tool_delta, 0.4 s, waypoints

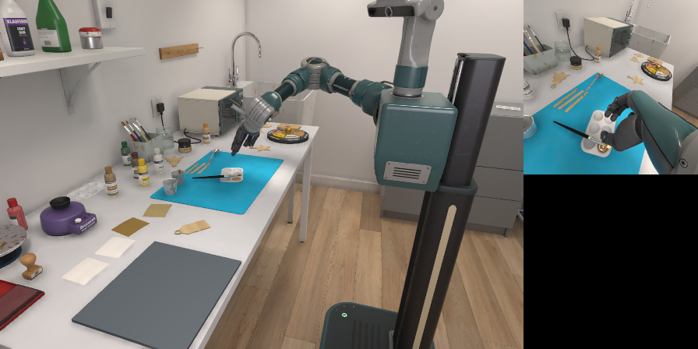R -93 434 1171, -42 91 3, 7 0 100, 25, tips 15 26 125, 24 67 125, 7 67 125, -10 40 66, -21 39 60. Base. Camera 554, 0 41 91, 100 -1 0

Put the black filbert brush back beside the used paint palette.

R498499499500501500499t500501499i500500500m500500500r500500499l500500500 B500499500
